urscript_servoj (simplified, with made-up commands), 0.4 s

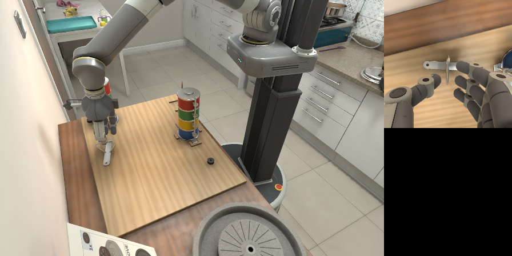R joints -28 59 -16 73 0 55 89, 716 202 111, 7 -3 -100, -7 -100 3, 26, tips 0 -25 176, 30 23 178, 0 23 178, -30 23 178. Torso joints 856. Base. Camera 569 918 701, -19 -74 -64, -97 24 1
servoj([-0.4886, 1.0294, -0.2818, 1.2743, 0.0006, 0.9582, 1.5589])
rq_move(212)
set_thumb([0.000, -0.025, 0.176])
set_index([0.030, 0.023, 0.178])
set_middle([0.000, 0.023, 0.178])
set_ring([-0.030, 0.023, 0.178])
set_torso([0.856])
set_base([0.000, 0.000, 0.0000])

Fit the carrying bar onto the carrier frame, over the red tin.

servoj([-0.4321, 1.0849, -0.2502, 1.1691, -0.0116, 1.0838, 1.4855])
rq_move(211)
set_thumb([0.000, -0.026, 0.176])
set_index([0.030, 0.024, 0.178])
set_base([0.000, 0.000, -0.0004])
